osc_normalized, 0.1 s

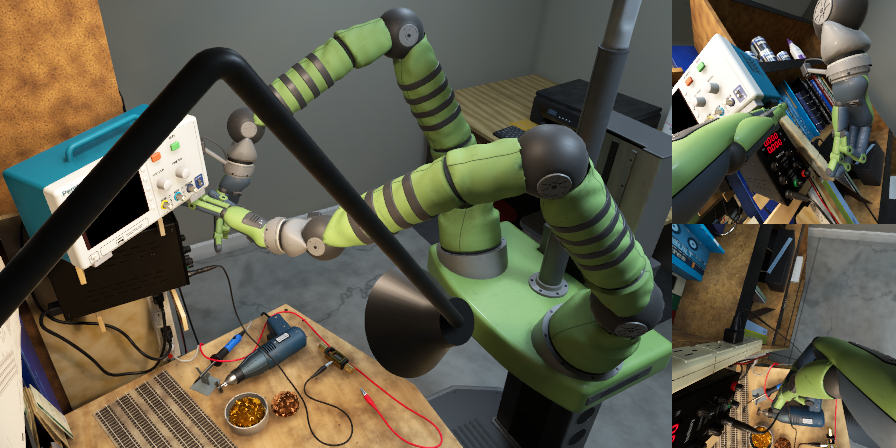R 668 -272 1148, 42 70 -58, 1 -65 -76, 0, tips 16 37 145, 15 50 144, 6 33 79. L 689 -199 1191, 46 -49 -75, -51 55 -67, 31, tips 63 -122 85, 27 -162 112, 4 -174 119. Camera 871 675 1848, -37 -73 -57, -89 45 0

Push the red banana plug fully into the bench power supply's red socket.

[0.000, 0.000, 0.000, 0.000, 0.000, 0.000, 1.00, 0.000, 0.000, 0.000, 0.000, 0.000, 0.000, 0.000, 0.000, -0.008, 0.000, 0.000, 0.000, 0.000, 0.000, 0.000, 0.46, 0.000, 0.000, 0.000, 0.000, 0.000, 0.000, 0.000, 0.000, 0.000]
